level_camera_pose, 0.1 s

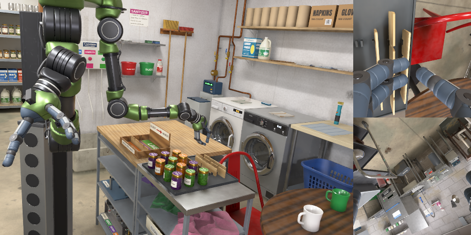R -265 245 607, 30 57 -76, 90 -43 4, 126, tips 0 -75 146, 12 74 147, -12 74 147. L 206 554 1650, 36 92 14, 80 -38 46, 9, tips 0 14 146, 12 -12 147, -12 -12 146. Base. Camera 1549, 2 25 97, 100 -8 0
R434561402530557424590457504126t500500500i500500500m500500500 L551639663536592514580462546009t500500500i500500500m500500500 B500500500

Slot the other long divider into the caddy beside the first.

L555646657517599503587484547009t500500499
